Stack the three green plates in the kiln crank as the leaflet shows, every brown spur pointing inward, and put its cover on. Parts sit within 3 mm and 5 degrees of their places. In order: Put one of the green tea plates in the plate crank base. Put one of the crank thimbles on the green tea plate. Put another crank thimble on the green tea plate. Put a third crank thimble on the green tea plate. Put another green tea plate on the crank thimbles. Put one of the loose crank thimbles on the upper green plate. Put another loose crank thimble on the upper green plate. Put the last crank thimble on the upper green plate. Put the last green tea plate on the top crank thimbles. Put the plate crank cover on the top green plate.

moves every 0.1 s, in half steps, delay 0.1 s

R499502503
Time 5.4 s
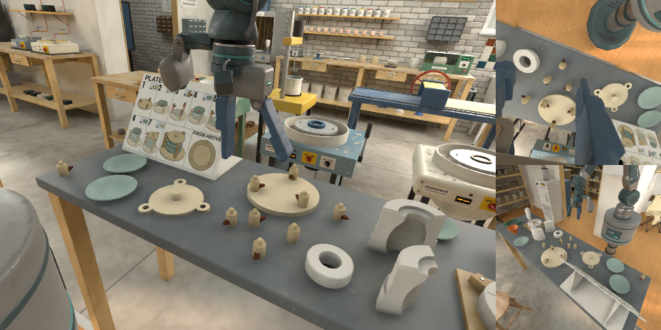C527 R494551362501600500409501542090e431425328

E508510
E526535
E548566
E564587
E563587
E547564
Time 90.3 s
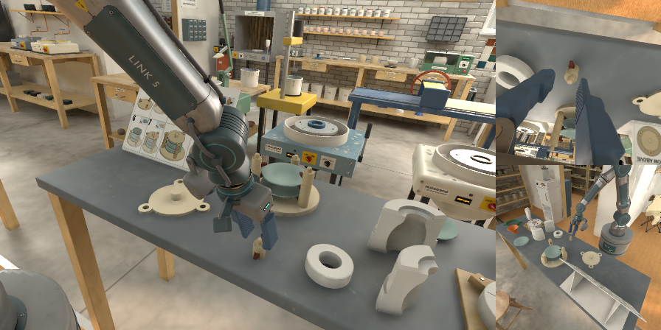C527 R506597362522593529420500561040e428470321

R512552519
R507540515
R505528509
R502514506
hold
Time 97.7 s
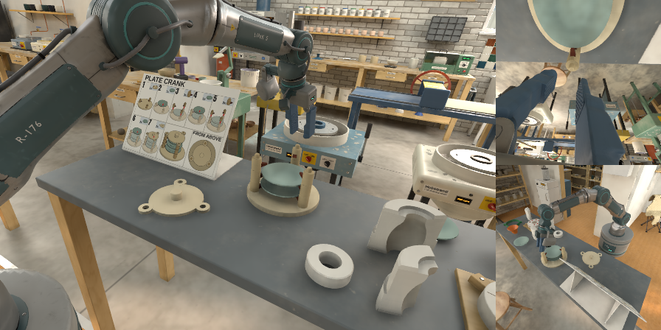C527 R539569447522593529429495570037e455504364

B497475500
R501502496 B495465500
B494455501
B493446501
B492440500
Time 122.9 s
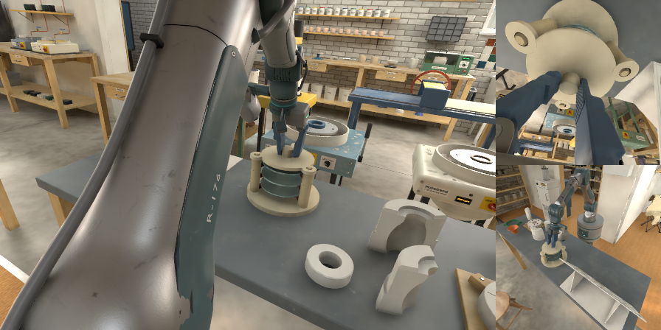C527 R528577427514594530411499545030e494487320

hold
hold
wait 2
R499492498
R496472500
R492446488
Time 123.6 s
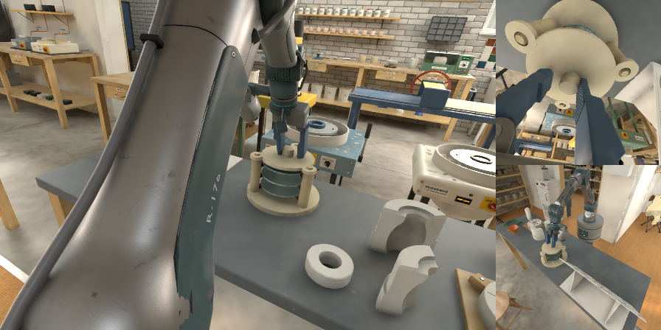C527 R528577427514594530410499544043e495487320

R487428466
R482424437500500500540
R478432417500500500540
R477446413500500500540
R480460425500500500533
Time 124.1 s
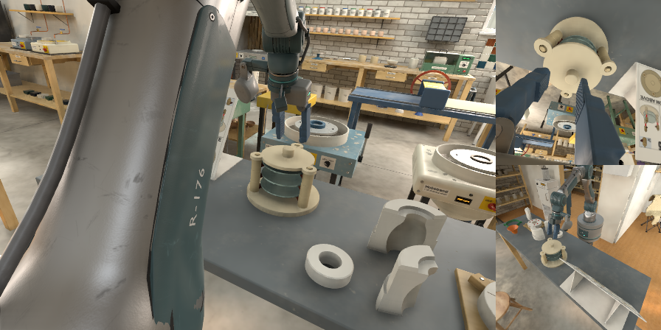C527 R524560416514594531410499544057e491478307

R486474449
R495490476
R498498492
hold
hold
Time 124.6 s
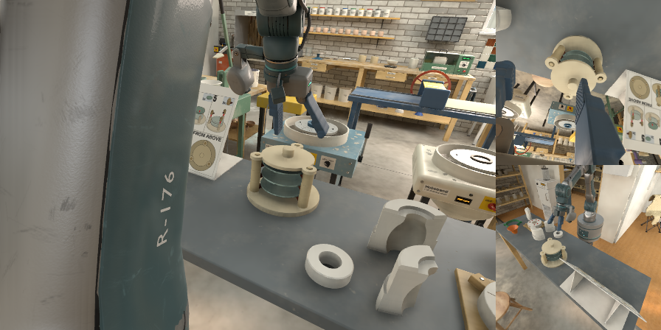C527 R522554405514594531410499544090e488472296

hold
hold
hold
hold
hold
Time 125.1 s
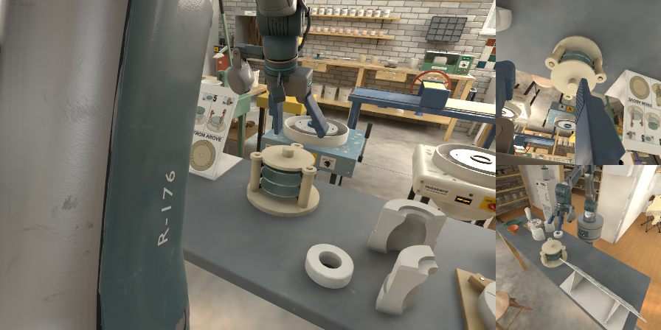C527 R522554405514594531410499544090e488472296

hold
hold
hold
hold
hold
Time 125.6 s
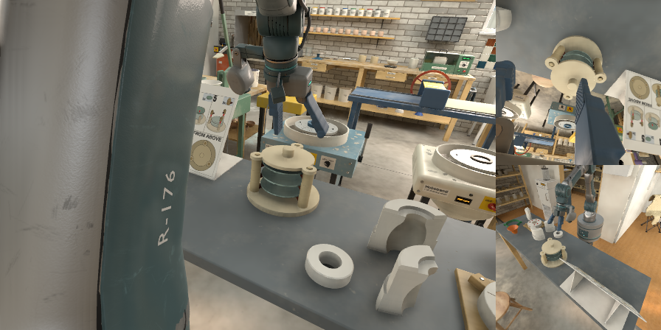C527 R522554405514594531410499544090e488472296

done
